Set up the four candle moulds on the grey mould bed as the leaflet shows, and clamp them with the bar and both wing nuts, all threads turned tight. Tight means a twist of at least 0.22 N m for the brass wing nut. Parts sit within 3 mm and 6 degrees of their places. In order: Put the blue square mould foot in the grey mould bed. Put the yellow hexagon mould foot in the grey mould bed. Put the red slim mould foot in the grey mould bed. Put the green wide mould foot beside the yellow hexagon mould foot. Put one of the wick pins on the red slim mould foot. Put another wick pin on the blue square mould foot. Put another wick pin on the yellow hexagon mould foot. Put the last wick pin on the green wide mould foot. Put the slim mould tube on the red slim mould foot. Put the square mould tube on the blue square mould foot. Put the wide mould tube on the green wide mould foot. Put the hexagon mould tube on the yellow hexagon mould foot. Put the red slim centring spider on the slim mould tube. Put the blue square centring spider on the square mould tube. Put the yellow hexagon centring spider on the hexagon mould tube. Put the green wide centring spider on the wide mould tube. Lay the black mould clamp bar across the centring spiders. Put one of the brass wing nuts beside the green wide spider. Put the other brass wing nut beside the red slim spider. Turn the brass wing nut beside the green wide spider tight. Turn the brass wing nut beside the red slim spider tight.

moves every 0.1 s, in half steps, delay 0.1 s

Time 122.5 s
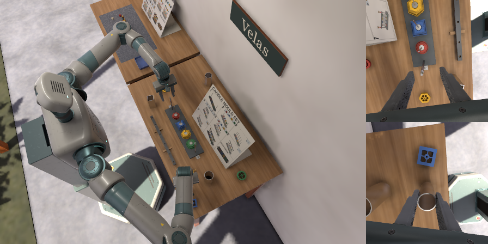C563 R485851326500600500402500481037e477745250 L455820461501600500410501456059e394746521

L430492622
L430492622
L431492620
L436492612
L445492598e407486523
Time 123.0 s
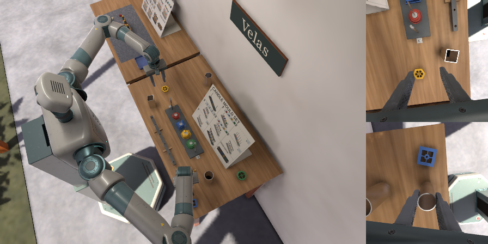C563 R485851326500600500402500481037e477745250 L440818487500600500410500456059e367744531

Re503498503 L457494575
L469496552
L482498527
L493502512
L497502503
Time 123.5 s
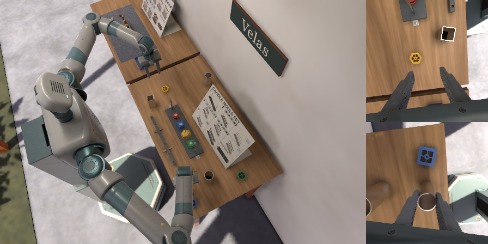C563 R485851326500600500402500481037e477745250 L434817498500600500410500456059e357742533

hold
hold
R498486506
R496468514
R494452534500498500500
R488446558500496500500e536476544
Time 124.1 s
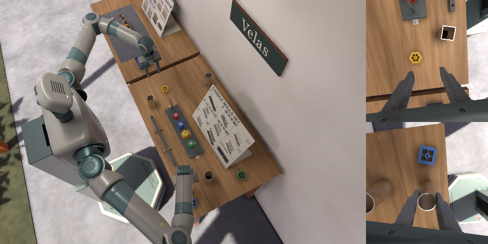C563 R485847327500600500402500481037e477745251 L434817498500600500410500456059e357742533

R484446589500494500500e558472577
R481448609500492500500
R479450624500492500500
R478452626500492500500
R478452628500492500500e561470635
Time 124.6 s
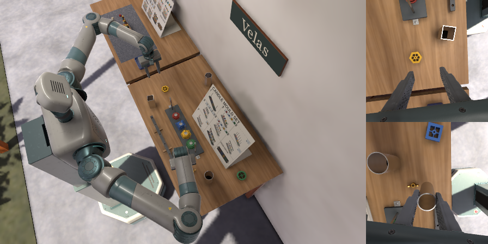C563 R481835351501600499403500476037e491739272 L434817498500600500410500456059e357742533

R478450626502492501500e551464635
R478450626502492501500
R478450626502492501500
R478452626502492501500
R478452626500492500500
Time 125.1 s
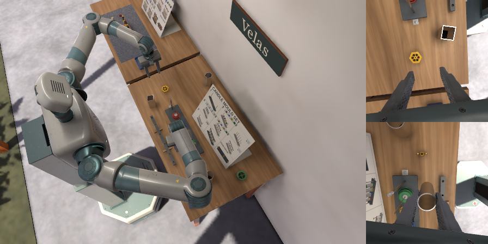C563 R477825376500600499404500471037e499733295 L434817498500600500410500456059e357742533

R479452624500492500500
R478450626501492498500e503464625
R478450626503492499500e494466624
R478452626503492499500e489470622
R480458627502492501500e483476619
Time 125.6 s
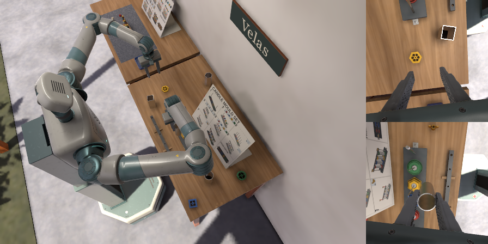C563 R473814403500600499406500465037e501726324 L434817498500600500410500456059e357742533

R480466628502492501500
R479478630503490499500
R479488630501490498500
R481500620501492498500
R483510604503494499500
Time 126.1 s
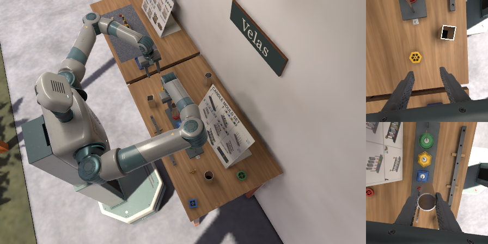C563 R469808432500600499409500459037e496724351 L434817499500600500410500456059e357742533

R487530575503496499500e474522570
R493552547
R498582521503498499500
R499606506
R500616500
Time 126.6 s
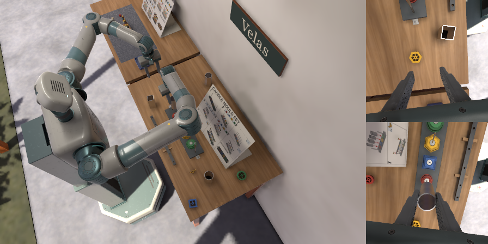C563 R466818446500600499410500456037e491730366 L434817499500600500410500456059e357742533

R499608497e496562514
R499584497e495548511 Le503502499
R497558497
R499532497
hold
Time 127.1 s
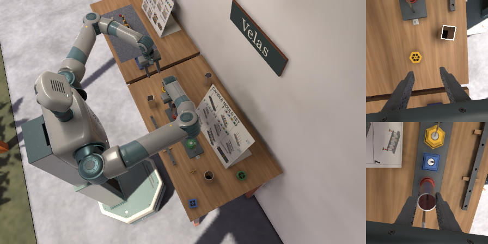C563 R466838446500600500410500456037e490744369 L434817499500600500410500456059e357742533

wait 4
L499500497
hold
R500500496
hold
hold
R500500496
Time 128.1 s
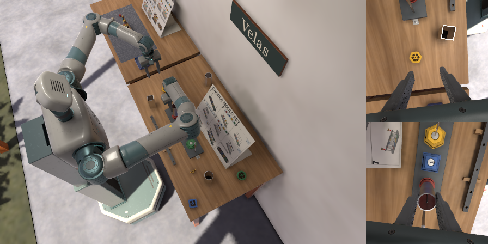C563 R467838446500600500410500456037e490744368 L434817499500600500410500456059e357742533

hold
hold
R496512498
R496524498
R496530498497500501500
R499526497
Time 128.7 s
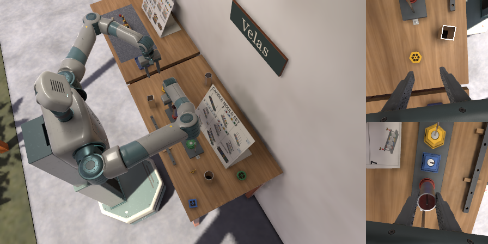C563 R467841446500600500410500456037e490746369 L434817499500600500410500456059e357742533

R499520497500500500500
R499516497
R499510497
hold
hold
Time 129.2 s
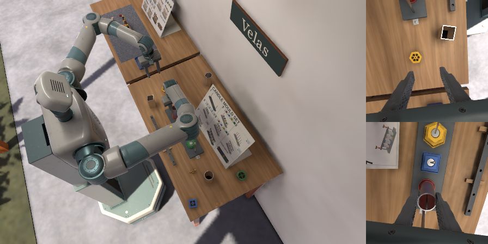C563 R467844446500600499410500456037e490748369 L434817499500600500410500456059e357742533

R499502497500500500515
hold
hold
hold
R499498497
R499484497
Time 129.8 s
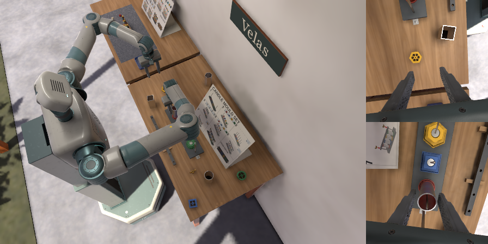C563 R467844446500600499410500456052e490748369 L434817499500600500410500456059e357742533

R500466496
R503450488
R508444475500502500500e514456478 L498502495500502500508
R519456451500504500500 L495508482500504500500
R532474427500506500526 L490518467500508500500
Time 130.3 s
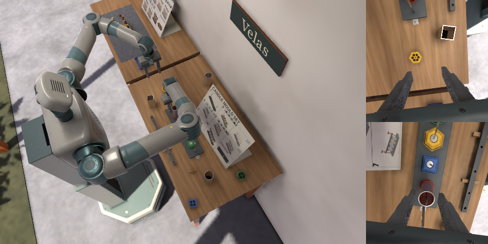C563 R467836444500600500410500457052e491743367 L434817498500600500410500457067e357743533

R543492401500506500500 L484532445500512500500
R552502385499508502500e539488390 L479546428500518500500
R554506375499508502500e535490384 L473558410500522500500
R555504373499510502500e530488376 L468564401500526500500
R554506375500508500500e523492375 L469562406500524500500e542530490
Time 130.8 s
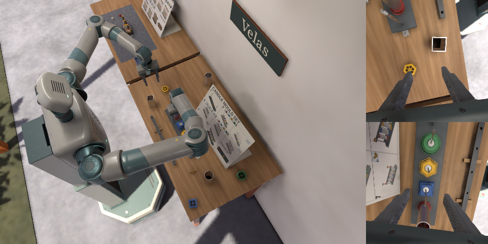C563 R478834422500600500408500461078e499739347 L430826485500600500405500467067e360747533

R554506375500508500500e517492375 L471554416500522500500
R556504376498508499500 L480538435500516500500
R555508373498510499500 L484530452500512500500
R555506373498510499500 L490518472
R555504373500510500500
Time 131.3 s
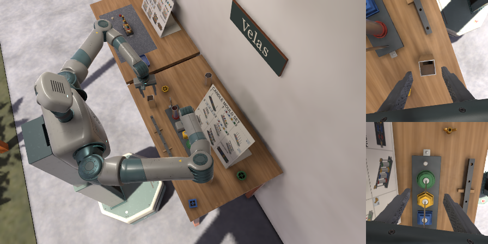C563 R491835392500600500405500468078e502737314 L425836470500600501402500481067e368753530

R554504375500508500500e484496375
R554506375500508500500e478494384 L498500499
R554506375500508500500
R554506375498508499500
R556506374498508499500
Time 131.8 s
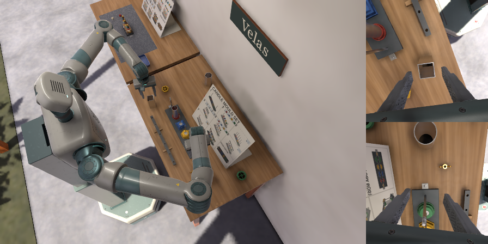C563 R502836368500600501403500474078e498737291 L425836469500600500402500481067e368753530

R555506378498508499500
R551506387500508500500e461498414
R543504401500508500500
R532502425
R521502446498504499500
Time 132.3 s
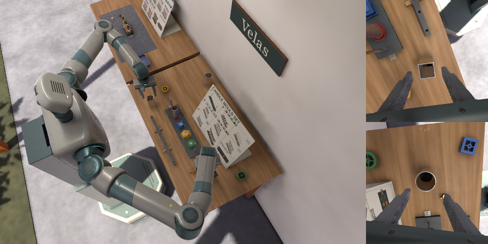C563 R514837342500600501402500480078e488738267 L425836469500600501402500481067e368754530

R511502470
R504502486498502499500
hold
hold
R497500501
hold
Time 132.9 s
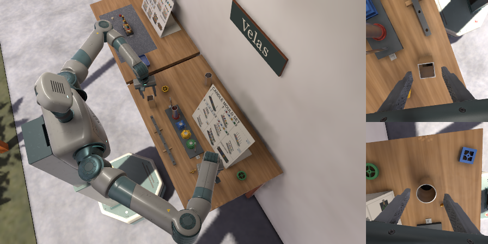C563 R516837338500600500402500481078e487738265 L425836469500600501402500481067e368753530

hold
R497500501
R497500503
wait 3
L497510501
L497516503498500499500
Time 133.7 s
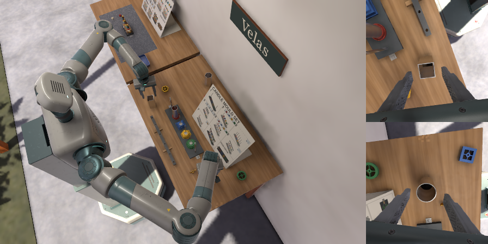C563 R515837339500600500402500481078e487738265 L425836469500600501402500481067e368753530

L497524503
L497528503
L497544501
L498558499
L498560499
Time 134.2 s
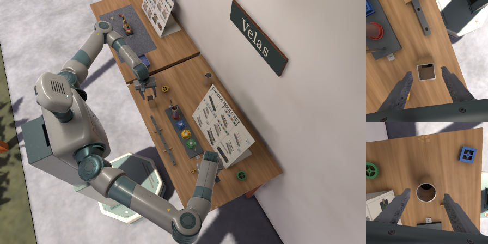C563 R515837339500600500402500481078e487738265 L425842470500600500402500481067e367758530

L498550499500500500500
L497530501
L498514499500500500460
L498506499500500500460
L498504499500500500460
